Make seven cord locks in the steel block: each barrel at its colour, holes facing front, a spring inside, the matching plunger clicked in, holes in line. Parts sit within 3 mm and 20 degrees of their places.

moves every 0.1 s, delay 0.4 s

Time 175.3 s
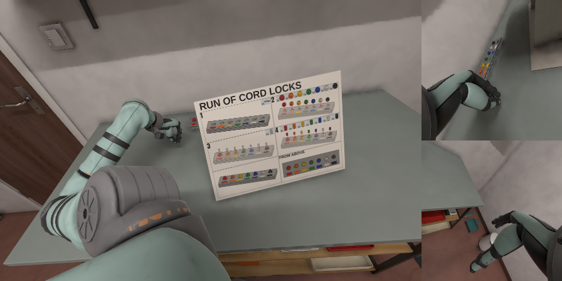C543 R600556230500600500588500547081t513490603i518589604m503590605e591518145 L453608376499600500445499417000t513468604i520456606m506453605e403588299 E562539

L539498536501502500500e535497539
L539499536501502500500
L538499535501502499500
L534498531501502499500
L529499526501502500500
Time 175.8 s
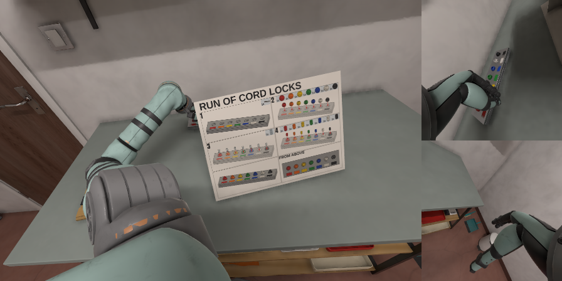C543 R600556230500600500588500547081t513490603i518589604m503590605e591518145 L477608399499600499441499419000t513468605i520456606m506453605e421585328 E562539

L519501517502502500500
L511503509
L504502503501501499500
hold
L500499499
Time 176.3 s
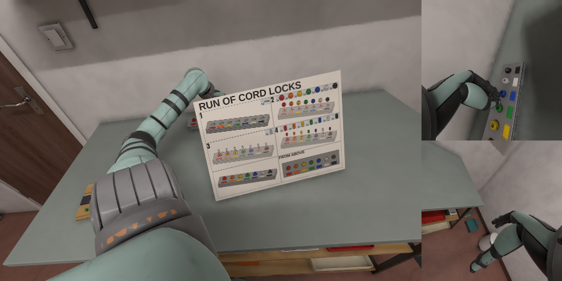C543 R600556230500600500588500547081t513490603i518589604m503590605e590518144 L494608415499600499438499421000t513468605i520456606m506453605e436581341 E562539

hold
L500499498
L500502498
L500505498
L500506498
